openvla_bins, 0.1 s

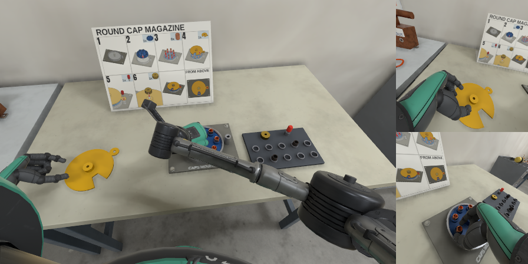R -34 28 605, -20 37 91, 81 -46 36, 13, tips 15 27 124, 15 64 126, 6 45 64, -10 43 56, -22 41 52. L -387 103 525, 61 16 77, 52 65 -55, 27, tips 15 -18 125, 15 -76 126, 6 -43 74, -10 -40 66, -21 -39 60. Base. Head 13 49. Camera 532, -1 -63 -78

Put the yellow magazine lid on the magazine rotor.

128 128 128 128 128 128 38 128 128 128 128 128 128 128 126 130 128 128 129 128 128 129 128 128 128 128 128 128 71 128 128 128 128 128 128 128 128 128 128 128 128 128 128 128 128 128 128 128 128
